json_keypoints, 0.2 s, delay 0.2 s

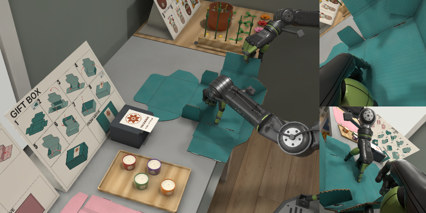R 500 -166 125, 19 34 -92, 46 79 39, 31, tips 16 15 107, 16 79 108, 6 43 74, -10 40 66, -22 39 60. L 571 25 11, 1 0 -100, -36 93 -1, 72, tips 12 13 121, 15 -106 124, 6 -43 74, -10 -40 66, -21 -39 59. Base. Camera 364 1099 948, 29 -70 -65, -92 -39 1
{"right": {"points": [477.0, -207.1, 235.1, 488.5, -186.1, 114.7, 512.0, -145.6, 134.8], "thumb": [15.7, 15.4, 107.4], "index": [15.6, 79.1, 108.2], "middle": [6.1, 43.5, 74.1], "ring": [-9.9, 40.4, 66.3], "little": [-21.7, 39.0, 60.0]}, "left": {"points": [569.4, 25.6, 131.5, 553.9, 68.2, 11.1, 587.6, -17.9, 11.9], "thumb": [12.0, 12.9, 121.0], "index": [15.0, -105.7, 123.6], "middle": [6.1, -43.4, 74.1], "ring": [-9.8, -40.0, 65.7], "little": [-21.4, -39.2, 59.2]}, "base": [0.0, 0.0, 0.000]}

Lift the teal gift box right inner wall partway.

{"right": {"points": [479.9, -144.6, 252.8, 491.4, -123.2, 132.6, 514.9, -83.0, 152.7], "thumb": [15.7, 15.9, 107.2], "index": [15.2, 79.1, 108.2], "middle": [6.2, 43.6, 73.6], "little": [-21.5, 39.1, 60.1]}, "left": {"points": [570.3, 26.6, 117.5, 555.5, 65.1, -1.7, 584.5, -7.0, -3.2], "thumb": [13.0, 7.8, 122.7], "index": [13.3, -101.5, 125.1], "middle": [6.2, -43.5, 73.6], "ring": [-9.9, -40.0, 65.9], "little": [-21.2, -39.3, 59.1]}}
